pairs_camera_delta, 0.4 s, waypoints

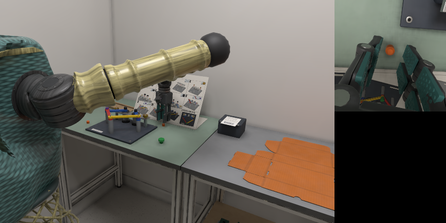R -20 33 1405, -3 94 35, -74 -25 62, 34. Base. Camera 563, 3 -94 -34

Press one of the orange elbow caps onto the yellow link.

position x=+0 y=+2 z=+1 rotation rx=+0.2 ry=+0.1 rz=-0.1 | base forward=+0 left=+0 turn_left=+0.0
